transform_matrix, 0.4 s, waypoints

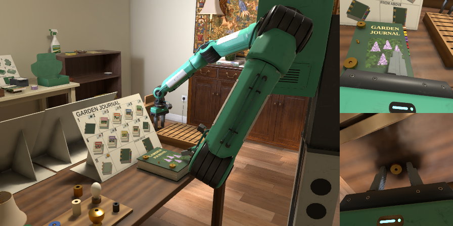R 655 -492 19, 1 0 -100, 43 90 0, 46. L 392 -37 77, 81 -39 -44, -44 -90 -1, 0. Base. Camera 131 1123 612, 26 -92 -29, -96 -28 3
right matrix: -0.904 0.427 0.007 0.655 0.427 0.904 -0.001 -0.492 -0.007 0.002 -1.000 0.019; gripper: 0.046
left matrix: 0.386 -0.441 0.810 0.392 -0.202 -0.898 -0.392 -0.037 0.900 -0.012 -0.436 0.077; gripper: 0.000
base: 0.000 0.000 0.000

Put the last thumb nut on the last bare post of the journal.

right matrix: -0.903 0.430 0.005 0.656 0.431 0.903 0.004 -0.492 -0.003 0.005 -1.000 0.012
left matrix: 0.386 -0.441 0.810 0.392 -0.202 -0.898 -0.392 -0.037 0.900 -0.012 -0.435 0.077
